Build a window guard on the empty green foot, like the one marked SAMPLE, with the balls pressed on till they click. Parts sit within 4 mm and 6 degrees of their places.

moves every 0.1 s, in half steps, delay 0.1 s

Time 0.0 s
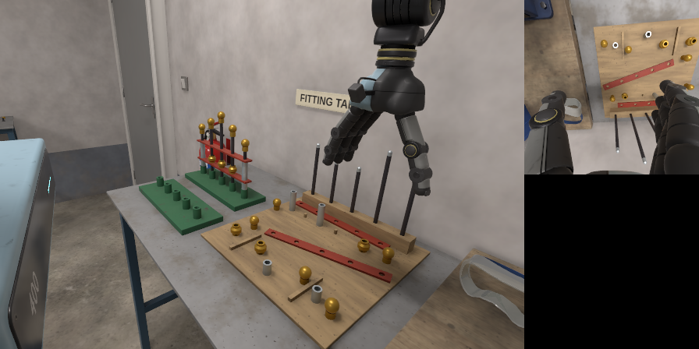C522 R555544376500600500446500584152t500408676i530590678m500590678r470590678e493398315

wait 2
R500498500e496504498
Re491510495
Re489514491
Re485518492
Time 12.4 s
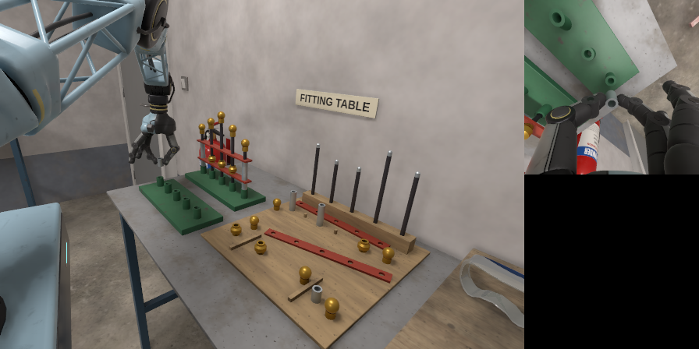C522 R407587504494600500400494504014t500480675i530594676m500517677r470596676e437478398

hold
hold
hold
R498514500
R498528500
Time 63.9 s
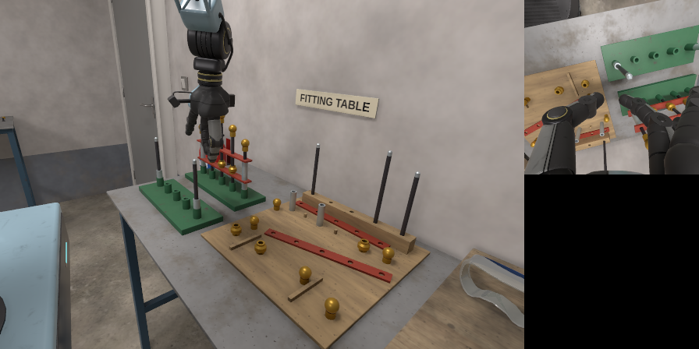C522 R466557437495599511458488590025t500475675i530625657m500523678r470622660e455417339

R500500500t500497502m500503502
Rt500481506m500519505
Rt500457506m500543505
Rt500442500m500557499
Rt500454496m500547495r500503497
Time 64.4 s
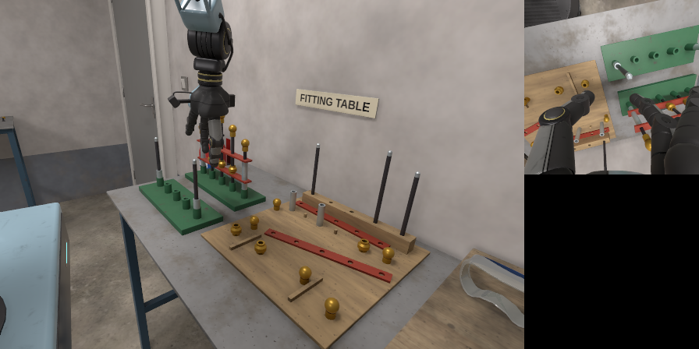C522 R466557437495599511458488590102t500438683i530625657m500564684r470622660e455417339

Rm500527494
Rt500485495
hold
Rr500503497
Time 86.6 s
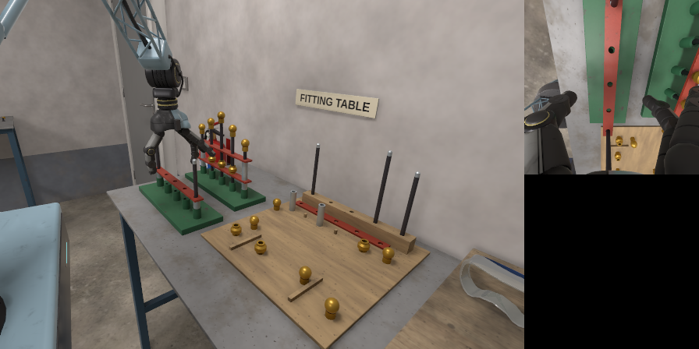C522 R431578470503600503577495563114t500427677i530625657m500564678r470624657e423441374

Rt500508500m500489500
Rt500508500m500489500
Rt500508500m500489500
Rt500509499m500489500
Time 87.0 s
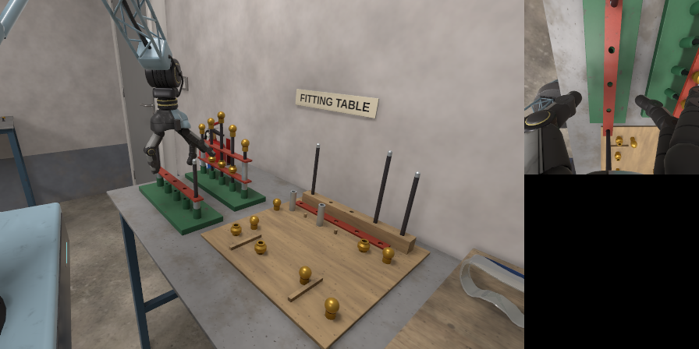C522 R431578470503600503577495563091t500436677i530625657m500551678r470624657e423441374

Rt500509499m500488500
Rt500510500m500488500
Rt500509500m500488500
Rt500510500m500489500
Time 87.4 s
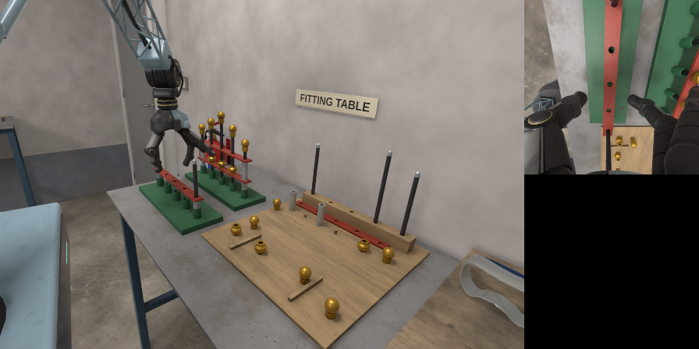C522 R431578470503600503577495563064t500448676i530625657m500535678r470624657e423441374

Rt500511500m500494500
Rt500512500m500496500
Rt500512500
Rt500512500
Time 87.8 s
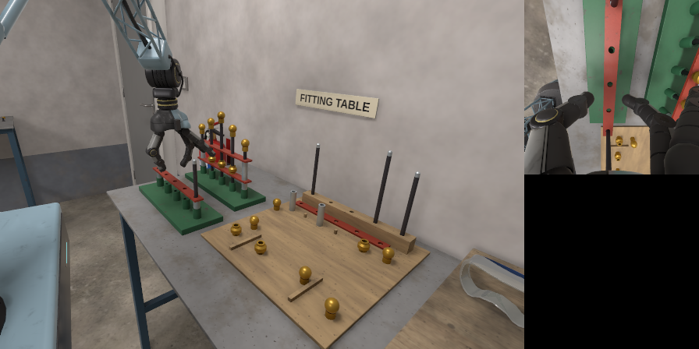C522 R431578470503600503577495563046t500459676i530625657m500528678r470624657e423441374

Rt500502499m500496499
Rt500508497i500497502m500485495r500496504
Rt500503500i500500499m500501500r500501500
Rt500504500i500501499
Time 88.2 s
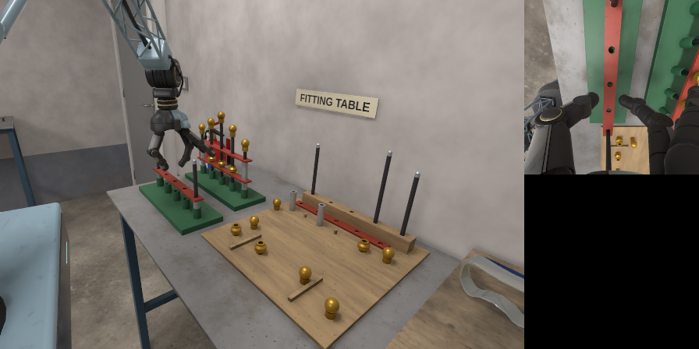C522 R431578470503600503577495563029t500467675i530622659m500519676r470623658e423441374

Rt500500501m500504502r500501499
Rt500502501m500503501r500501499
Rm500502500
hold
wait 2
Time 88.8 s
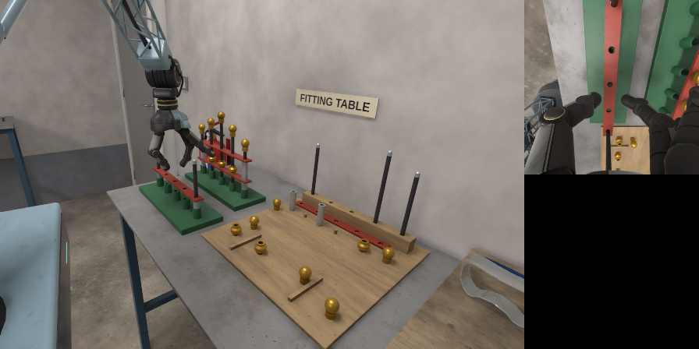C522 R431578470503600503577495563034t500470676i530625657m500528678r470623658e423441374

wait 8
R502488498
R504466498
R513438489
R528416477502502500500
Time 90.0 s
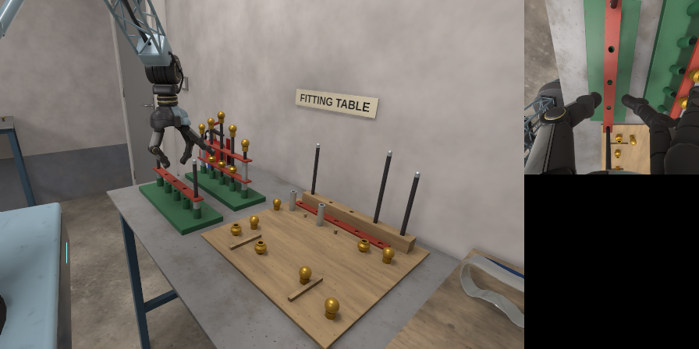C522 R432572469503600503577495563034t500470676i530625657m500528678r470623658e424437371

R546414461
R563422447500502500500
R576440436498502498500
R583456429498504498500
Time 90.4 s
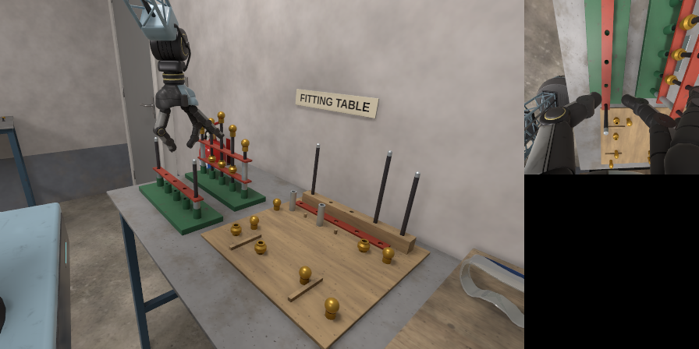C522 R444556459504600504578494562034t500470676i530625657m500528678r470623658e429426358

R587468426
R591476428498504500500e527466449
R597480433
R600482443500504500500
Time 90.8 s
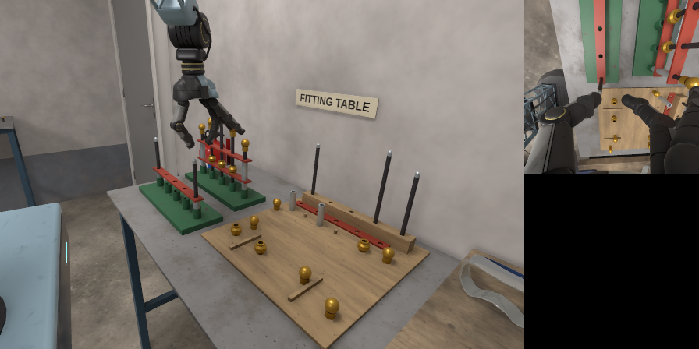C522 R460551446504600504580494560034t500470676i530625657m500528678r470623658e433420350

R606480458
R612480474498504498500
R614478496498504498500
R614480516
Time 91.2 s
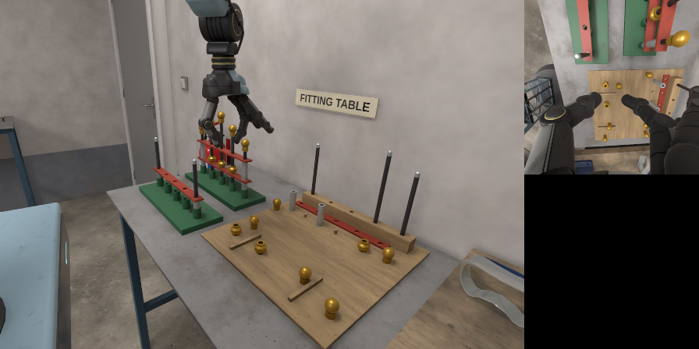C522 R481547439504600504581494558034t500470676i530625657m500528678r470623658e441417344

R612482532500504500500
R607484545
R603490555500504498500
R599500562
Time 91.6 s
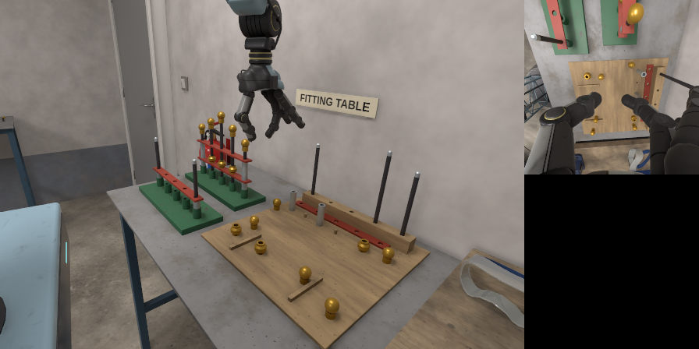C522 R503543446504600503582495556034t500470676i530625657m500528678r470623658e450422350

R593522560502502498500
R585550557502502500500
R571574547502504500500
R556594536e534568557
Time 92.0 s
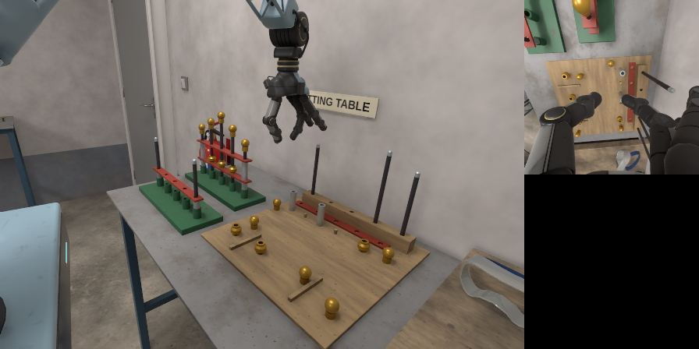C522 R523552459504600503584495555034t500470676i530625657m500528678r470623658e464438366

R539606528e526564552
R526612519e525560544
R517614512
R511612505
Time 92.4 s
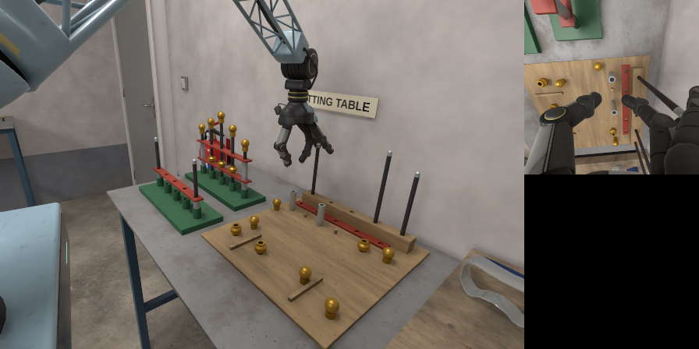C522 R530571463504600503584495554034t500470676i530625657m500528678r470623658e468449374

R502598504
R500574502
R500544500
R500518498
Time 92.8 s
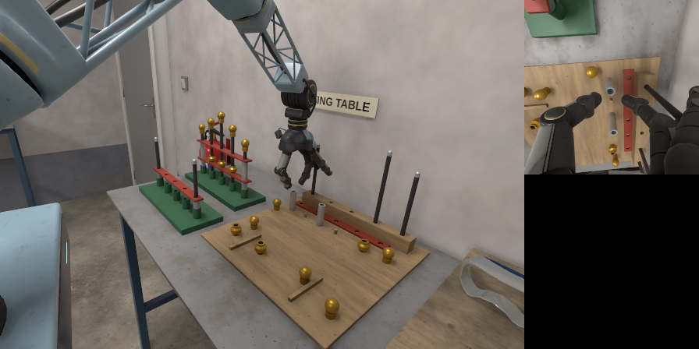C522 R531589464505600503584494554034t500470676i530625657m500528678r470623658e472459380

hold
hold
hold
hold
R498518500
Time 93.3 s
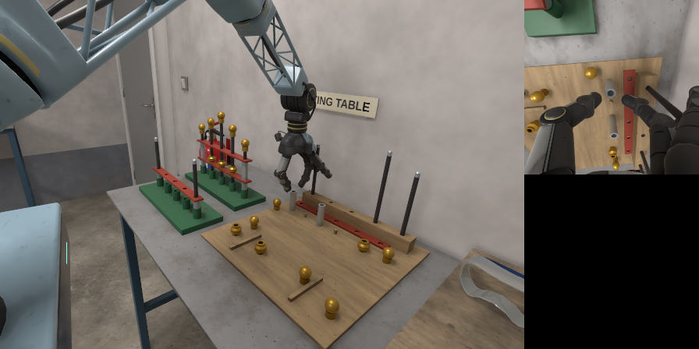C522 R531590464505600503584494554034t500470676i530625657m500528678r470623658e472459380

R498536500
R498546500
R500538500
R500520500
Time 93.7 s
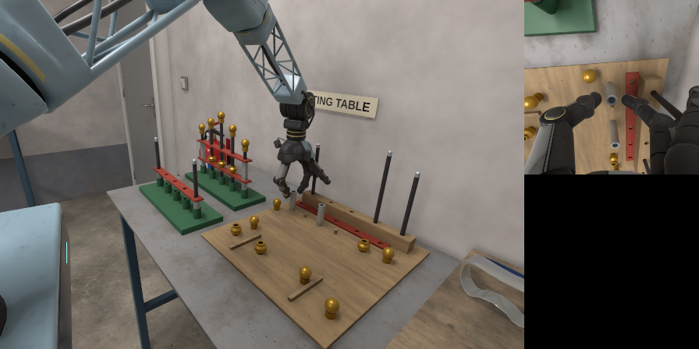C522 R530597464505600503584494554034t500470676i530625657m500528678r470623658e473462382

hold
hold
hold
R500500498
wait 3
